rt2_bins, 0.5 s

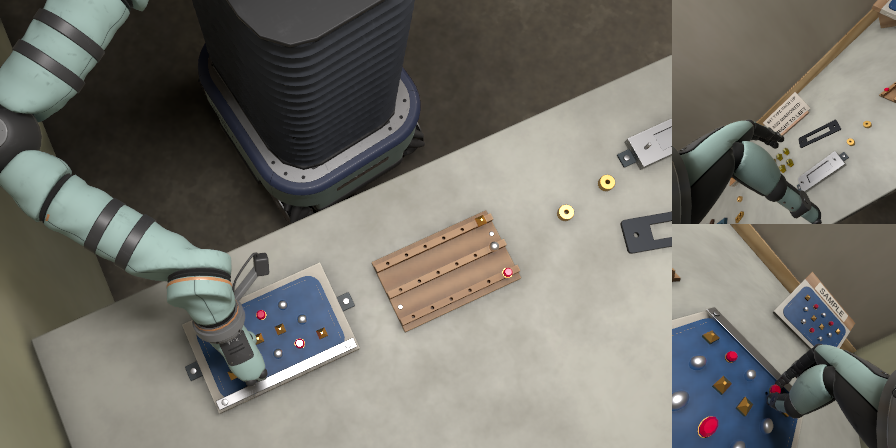R 545 -412 45, 0 0 -100, 99 -16 0, 3, tips 13 27 104, 13 49 105, 6 38 52. L 494 264 295, 0 0 -100, -100 0 0, 81, tips 13 10 103, 18 -89 104, 3 -90 105. Base. Camera 702 -375 1265, -21 13 -97, 54 84 0

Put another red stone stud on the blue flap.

0 128 128 127 128 128 128 255 128 128 128 128 128 128 128 128 128 128 128 128 128 128 128 0 128 128 128 128 128 128 128 128 128 128 128 128
